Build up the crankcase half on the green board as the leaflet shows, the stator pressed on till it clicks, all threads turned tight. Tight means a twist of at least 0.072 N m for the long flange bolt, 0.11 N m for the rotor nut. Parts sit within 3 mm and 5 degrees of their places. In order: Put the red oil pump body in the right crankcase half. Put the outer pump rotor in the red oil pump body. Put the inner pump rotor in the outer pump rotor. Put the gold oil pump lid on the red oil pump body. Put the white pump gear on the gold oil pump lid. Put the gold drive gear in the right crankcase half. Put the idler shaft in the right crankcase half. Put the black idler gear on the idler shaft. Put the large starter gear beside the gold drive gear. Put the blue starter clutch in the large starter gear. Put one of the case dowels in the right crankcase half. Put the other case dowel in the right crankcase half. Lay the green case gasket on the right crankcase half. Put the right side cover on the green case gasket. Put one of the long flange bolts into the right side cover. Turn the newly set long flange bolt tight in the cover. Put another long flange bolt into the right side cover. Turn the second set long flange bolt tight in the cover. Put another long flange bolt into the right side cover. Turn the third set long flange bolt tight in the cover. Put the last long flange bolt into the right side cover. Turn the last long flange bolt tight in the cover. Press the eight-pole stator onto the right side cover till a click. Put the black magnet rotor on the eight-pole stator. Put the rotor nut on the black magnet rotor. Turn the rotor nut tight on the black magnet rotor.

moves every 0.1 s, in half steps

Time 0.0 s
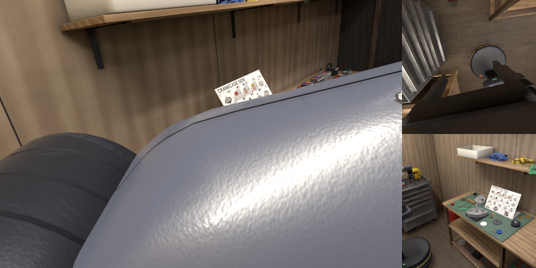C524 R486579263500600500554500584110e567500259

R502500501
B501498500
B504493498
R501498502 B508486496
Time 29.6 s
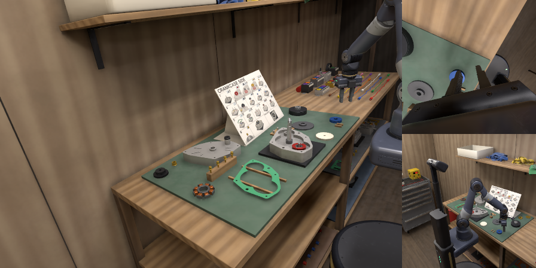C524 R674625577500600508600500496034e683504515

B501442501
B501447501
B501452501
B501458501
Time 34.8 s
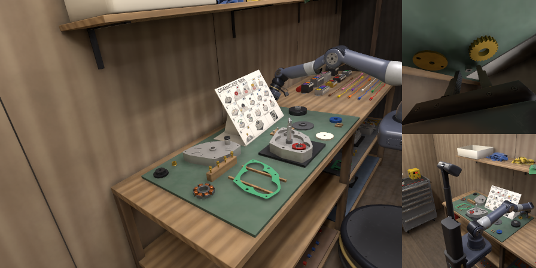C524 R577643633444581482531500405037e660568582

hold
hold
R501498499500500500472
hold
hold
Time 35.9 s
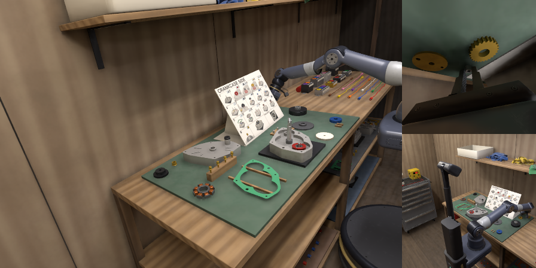C524 R577643633444581482531500405016e660568582

R534468478504502499500
R553458464507502499500
R568462453506502498500
R574460451507502496500
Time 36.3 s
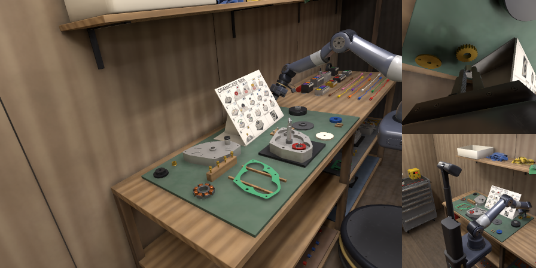C524 R587636626444582486529504404016e666547576

R577460448507502496500
R577462448506504498500
R571464445506502498500
R548474428
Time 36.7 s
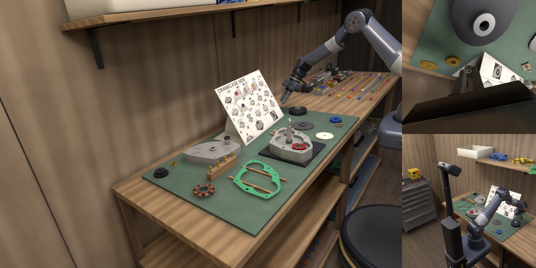C524 R604628614446584493527509404016e676527566

R520488411499496499500
R505496403494494500500
R502496402494494500500
R501496398496492501500
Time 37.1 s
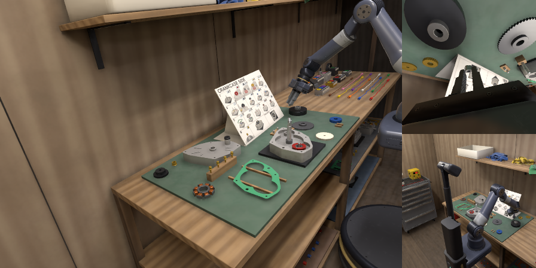C524 R606626594446584489530507405016e678518556

R501496398496492501500
R502496400494494500500
R500494401494494500500
R501494398494494502500
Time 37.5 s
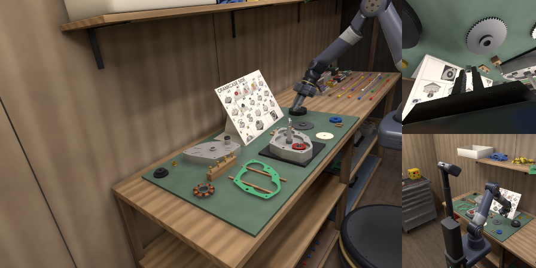C524 R606626572447583484535504406016e678513546

R501496398494492502500
R500496401496492501500
R500496401496494501500
R502496402494494502500
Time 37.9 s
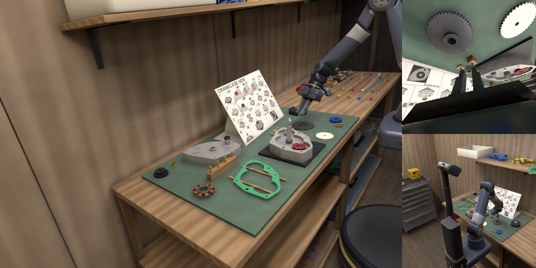C524 R606625549447582479539502408016e679509536

R500496404494494502500
R491496417496494501500
R482496431497494500500
R477498438
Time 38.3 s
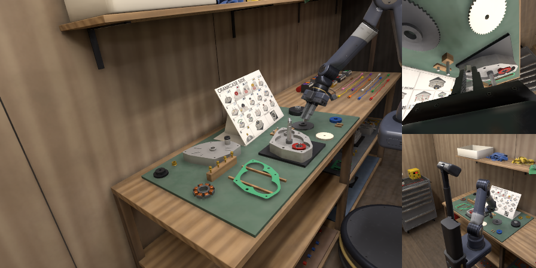C524 R604625531447581474543499410016e678507529

R473498439500496500500
R473498439501496501500
R473498439501496501500
R473498439500494500500
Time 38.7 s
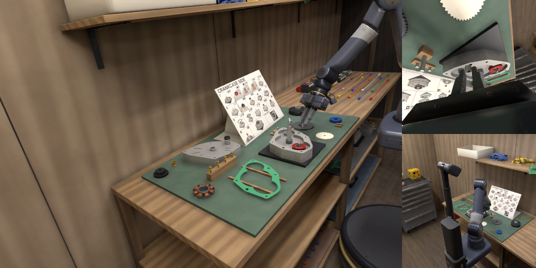C524 R598625517448581473546500411016e675508522

R472496442
R472496442500496500500
R474498440500496500500
R473498439499496501500
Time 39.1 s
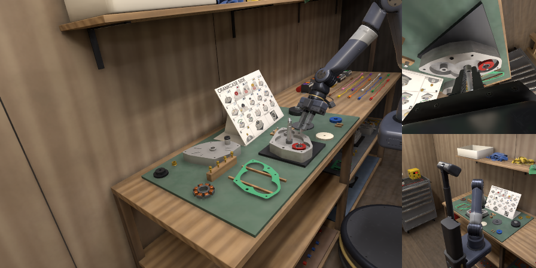C524 R591624504449581472549500413016e671509516

R472496442499496501500
R474498440500494500500
R475498442
R476496449501496501500
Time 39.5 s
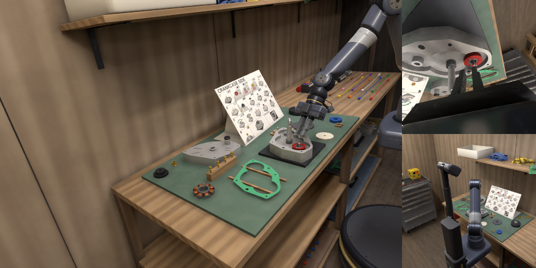C524 R585624490450581470552500414016e667512511

R483496459
R491498478499498501500
hold
hold
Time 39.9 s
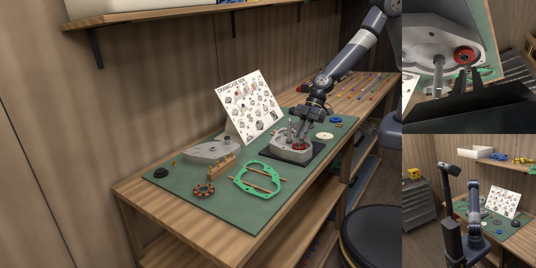C524 R582624485450581469553500415016e666513508

hold
hold
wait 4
R502508506
R505518509
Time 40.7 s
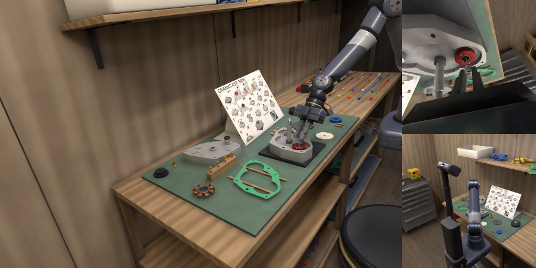C524 R582625486450581469553500415016e665513508

hold
R503502503
R501498501
hold
R501500501
R501506501
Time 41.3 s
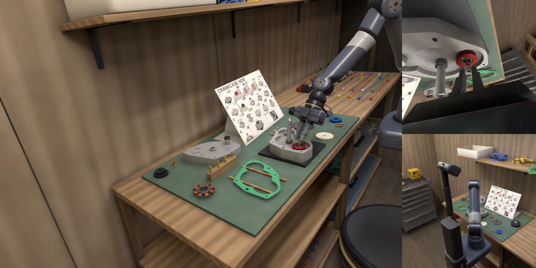C524 R583627486450581469553500415016e664514509

R501512499
R501510499
hold
hold
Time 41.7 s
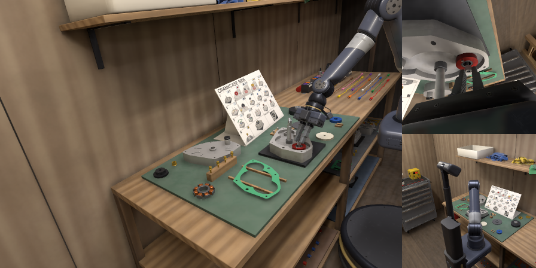C524 R582629486450581469553500415016e663515508

hold
R501504501
R501510501
R501512501
R503510500
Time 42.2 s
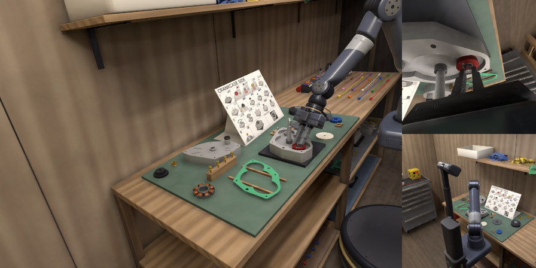C524 R582631486450581469553500415016e661516508

hold
hold
hold
R501500501500500500510
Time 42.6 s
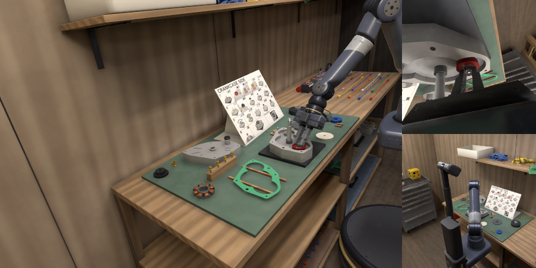C524 R583632486450581469553500415016e661516508

R501500501500500500507
hold
hold
R503484500
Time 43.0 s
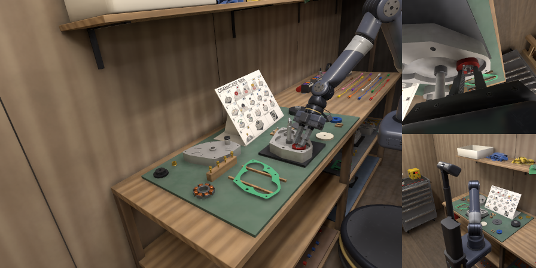C524 R582632486450581469553500415023e661516508

R503460500
R504438504
R507426507503498500500
R513422515506496500500
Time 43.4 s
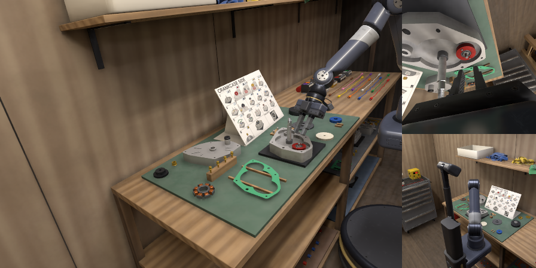C524 R583618487450581470554502416023e669511509

R520424525508494501500
R526430536508490501540
R531436542511488501540
R545438557517484501540
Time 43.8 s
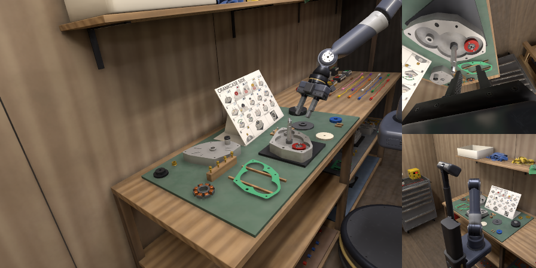C524 R588604494452583472559507420034e683504512

R558442572523478501540
R564448585527476500500
R566456586527474500500
R558470574523476499500
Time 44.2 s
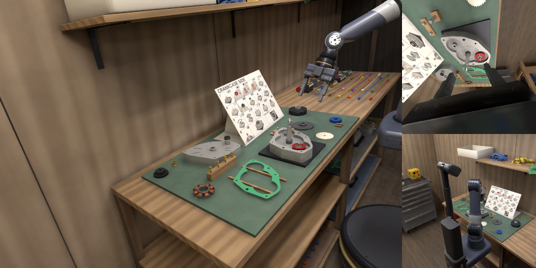C524 R603592513456587480574523436074e699499514

R547480562517482498500
R543484564517482498500
R546482579523476499500
R546480598527472497500
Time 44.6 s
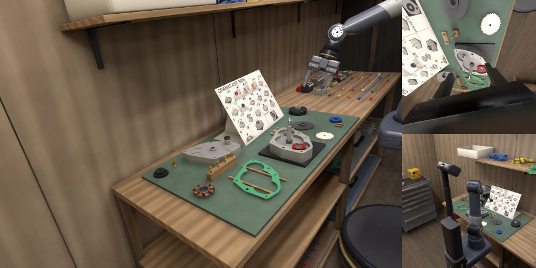C524 R611589526459590486582530451074e708498515

R541478613527470495500
R531480625529468493500
R517484631529466493500
R503488631526468493500
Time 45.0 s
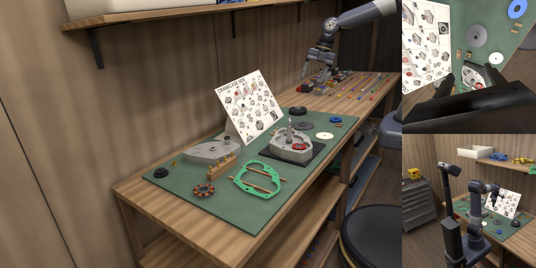C524 R618584555465594497592534482074e707498517

R491490631526470493500
R481494632525470492500
R472496629522470491500
R466498624520474493500
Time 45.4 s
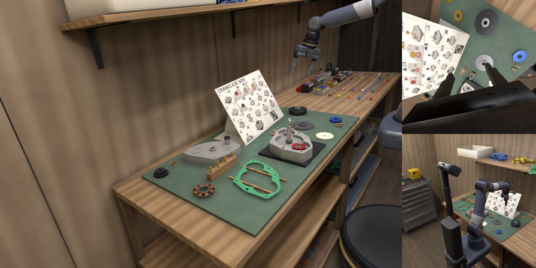C524 R613583584471595506595529509074e695501529

R465500608519478494500
R466500591516480494500
R470500572512486495500
R470504572510486496500
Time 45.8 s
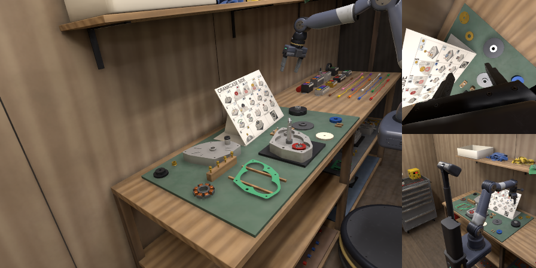C524 R606583603474596512594523525074e684508541

R464508586513482494500
R457518602515480492500
R455530609515478492500
R457542605515478492500
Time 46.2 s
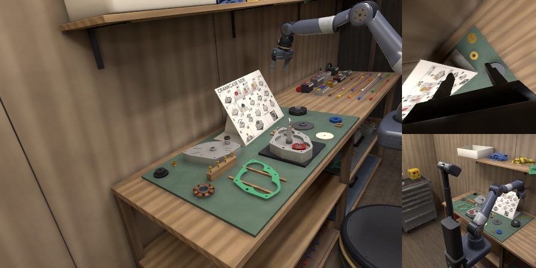C524 R596588625478596517590513542074e672521555

R460552594515482492500
R467554577513484494500
R477550558510488496500
R483546541506492498500
